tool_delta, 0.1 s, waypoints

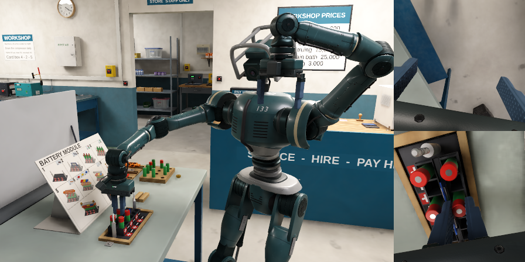R -285 546 995, -1 100 0, -97 -1 22, 17. L 235 116 845, 0 100 0, 68 0 -73, 110. Base. Camera 610, 0 23 97, 100 -1 0

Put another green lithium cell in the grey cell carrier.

R500500502500500500506 L500500500 B501500500
